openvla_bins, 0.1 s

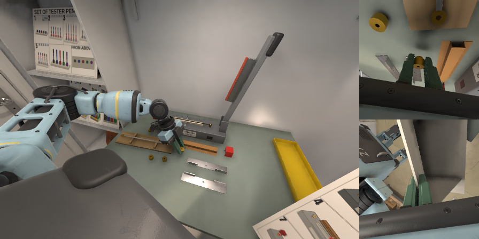R 398 203 71, -47 78 42, 82 21 53, 3. L 6 133 543, 41 84 36, 54 -54 64, 19. Base. Head 37 39. Camera 484, 0 -78 -63

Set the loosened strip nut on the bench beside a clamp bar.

128 128 128 128 128 128 1 126 132 130 126 127 123 0 128 128 128 128 128
